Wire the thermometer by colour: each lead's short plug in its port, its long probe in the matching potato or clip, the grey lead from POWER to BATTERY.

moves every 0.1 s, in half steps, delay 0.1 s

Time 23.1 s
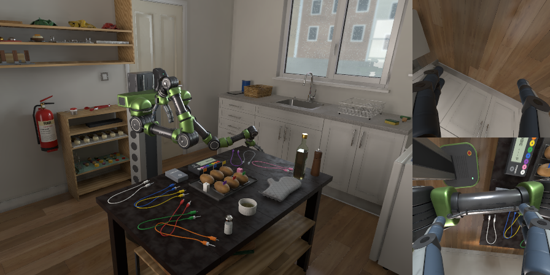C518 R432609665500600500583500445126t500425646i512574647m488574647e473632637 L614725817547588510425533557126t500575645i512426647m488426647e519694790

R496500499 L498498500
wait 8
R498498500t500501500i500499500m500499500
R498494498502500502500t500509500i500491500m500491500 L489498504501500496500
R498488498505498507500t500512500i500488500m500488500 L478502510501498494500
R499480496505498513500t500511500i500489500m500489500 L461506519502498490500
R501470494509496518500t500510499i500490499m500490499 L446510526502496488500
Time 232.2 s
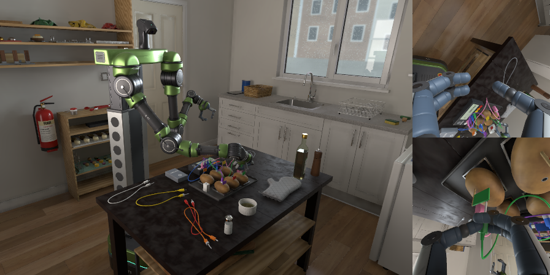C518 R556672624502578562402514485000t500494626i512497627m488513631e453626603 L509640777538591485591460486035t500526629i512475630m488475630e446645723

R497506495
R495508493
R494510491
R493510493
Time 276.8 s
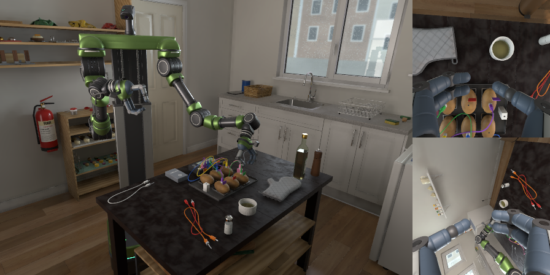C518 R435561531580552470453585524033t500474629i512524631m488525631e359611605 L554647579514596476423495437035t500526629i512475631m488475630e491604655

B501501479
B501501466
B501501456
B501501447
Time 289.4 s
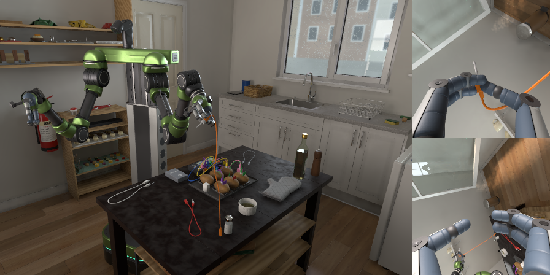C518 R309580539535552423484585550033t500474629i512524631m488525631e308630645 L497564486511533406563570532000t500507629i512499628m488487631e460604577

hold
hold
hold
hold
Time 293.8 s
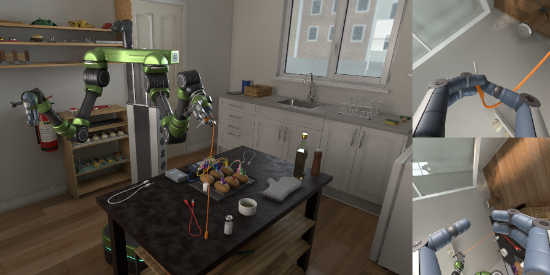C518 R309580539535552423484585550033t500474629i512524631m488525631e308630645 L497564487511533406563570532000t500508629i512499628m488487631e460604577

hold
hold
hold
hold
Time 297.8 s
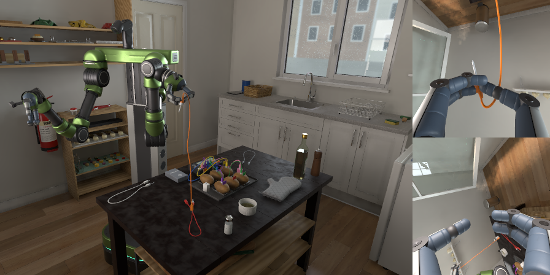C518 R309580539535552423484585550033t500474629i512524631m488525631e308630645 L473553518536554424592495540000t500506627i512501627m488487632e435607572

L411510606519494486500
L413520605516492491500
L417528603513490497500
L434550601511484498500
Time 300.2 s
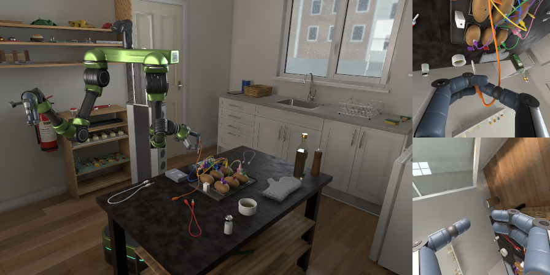C518 R309580539535552423484585550033t500474629i512524631m488525631e307630645 L493631601576564489543463583000t500505627i512502626m488486632e423645665

L551594578484492527500
L541608559487508524500
L526614542487522522500
L514604521491530514500
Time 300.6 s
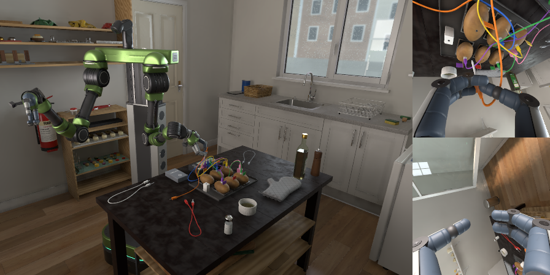C518 R309580539535552423484585550033t500474629i512524631m488525631e308630645 L502648615566575488541478588000t500505627i512502626m488486632e411642671

L504584509492528509500
L500552502495520505500
hold
Lt500483486i500507495m500521487
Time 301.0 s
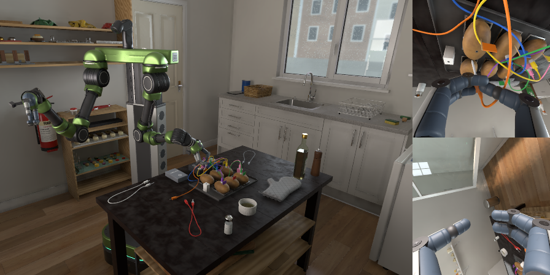C518 R309580540535552423484585550033t500474629i512524631m488525631e308630645 L503664617557578475556486582000t500505627i512502626m488486632e399638674

Lt500486490i500504497m500519490
Lt500489493i500502499m500516492
Lt500492495i500499500m500513494
hold
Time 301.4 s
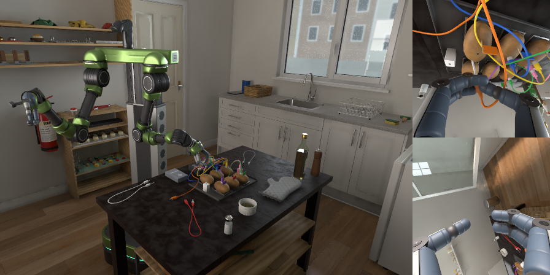C518 R309580539535552423484585550033t500474629i512524631m488525631e308630645 L503664617556578474557486581000t500505627i512502627m488487632e399638674

L502500500i500501499
hold
hold
L502500500
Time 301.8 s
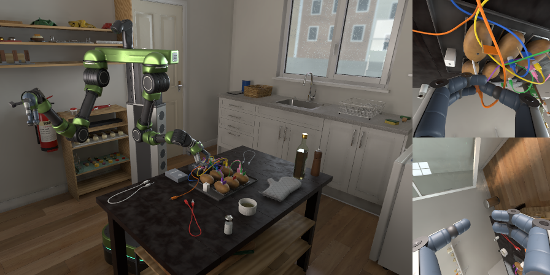C518 R309580539535552423484585550033t500474629i512524631m488525631e308630645 L503665617556578474557486581000t500506628i512500627m488486632e399638674

hold
hold
hold
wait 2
L517506506
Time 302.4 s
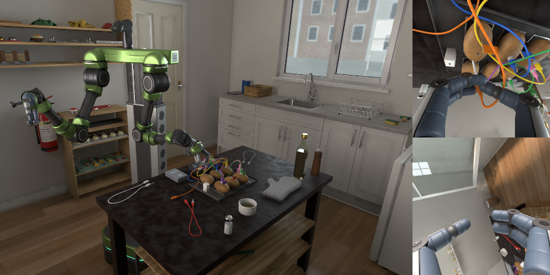C518 R309580539535552423484585550033t500474629i512524631m488525631e308630645 L503665617556578474557486581000t500506628i512500627m488486632e399638674

L531510506
L529516506
L518516504
hold
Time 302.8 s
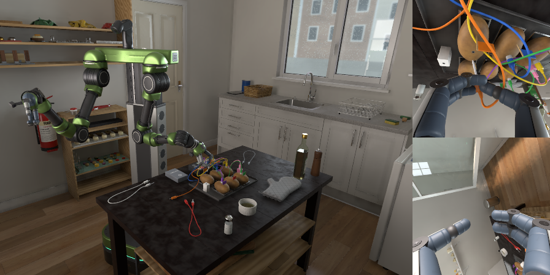C518 R309580539535552423484585550033t500474629i512524631m488525631e308630645 L507667617556578474557486581000t500506628i512500627m488486632e399639671

hold
hold
hold
L493506503500500490500
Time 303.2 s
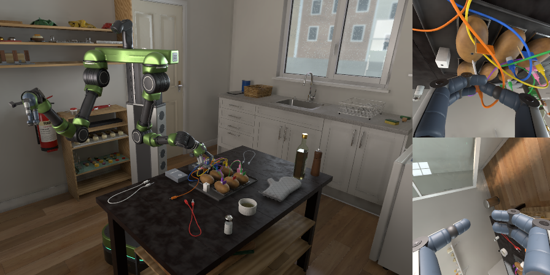C518 R309580540535552423484585550033t500474629i512524631m488525631e308630645 L508668617556578474557486581000t500506628i512500627m488486632e399639671

L489510504502500478500
L483512505502500472500
L483510505500500469500
L489508502500500480500
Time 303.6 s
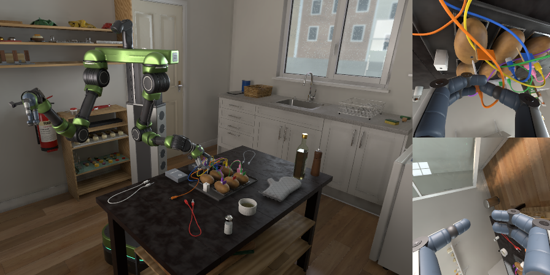C518 R309580539535552423484585550033t500474629i512524631m488525631e308630645 L506669618565571475555478581000t500506628i512500627m488486632e397637676

L498508500
L505508497
L507508497
L507506497
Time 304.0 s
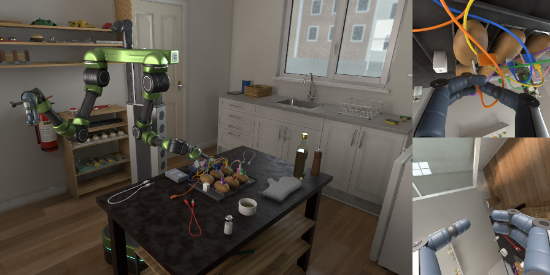C518 R309580539535552423484585550033t500474629i512524631m488525631e308630645 L505671617570567475553474581000t500506628i512500627m488486632e398635680

L504504499
L500504502
L495506503
L491510504
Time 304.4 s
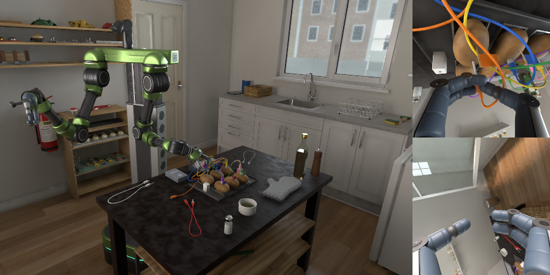C518 R309580539535552423484585550033t500474629i512524631m488525631e308630645 L506671617570567475553475581000t500506628i512500627m488486632e398636679

L491512502
L493510503
hold
L498502502
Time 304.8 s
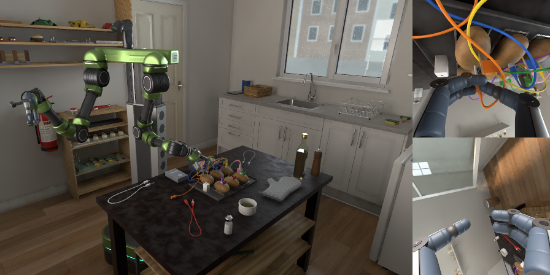C518 R309580540535552423484585550033t500474629i512524631m488525631e308630645 L504673617570567475553474581000t500506628i512500627m488486632e398635681

Lt500490493i500503498m500515492
Lt500489492i500504498m500516492
Lt500487490i500506496m500518490
L502504502t500484487i500508495m500521488
L502512502t500482484i500509493m500523486
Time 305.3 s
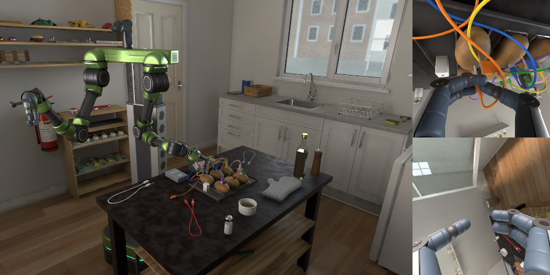C518 R309580540535552423484585550033t500474629i512524631m488525631e308630645 L504673617570567475553474581000t500506628i512501627m488486632e398635681

L502520502i500509493
L500530502
L500536502t500482485i500508494
L502536502
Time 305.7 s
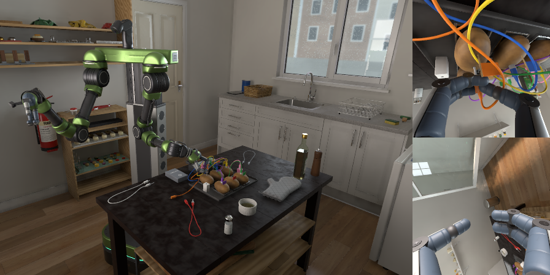C518 R308580540536552422484585550033t500474629i512524631m488525631e308630645 L504675617570566474553475581000t500505627i512503626m488486632e398635681

L502532502
L504534503
L504526503
L504520503
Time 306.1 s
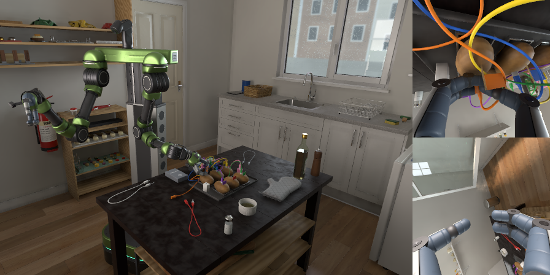C518 R308580540536552423484585550033t500474629i512524631m488525631e308630645 L504679617570566474553475581000t500505627i512503626m488486631e398635681

hold
hold
hold
L502510502500500500500
L500502502t500483486i500507495m500521488
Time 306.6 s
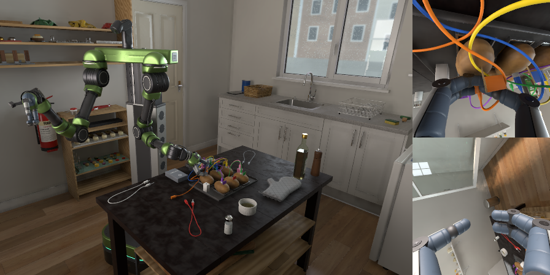C518 R308580540536552422484585550033t500474629i512524631m488525631e308630645 L504679617571566474553474581000t500505627i512503626m488486631e398635681

Lt500489491i500501498m500516491
Lt500502499i500489503m500505497
Lt500513503i500481505m500497499
L501502504t500514503i500483504m500495499
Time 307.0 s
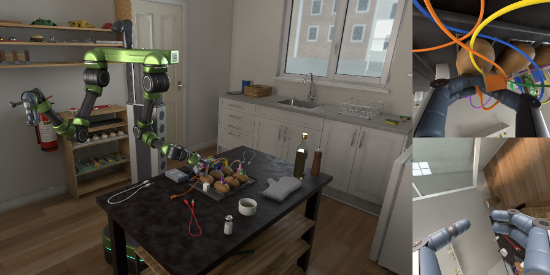C518 R309580539535552423484585550033t500474629i512524631m488525631e308630645 L504679617571566474553474581000t500507626i512498627m488487631e398635681

Lt500514503i500485503m500494499
L502502502500500500500t500510502i500486504
Li500486505m500498500
L500502500t500508500i500481505m500495500
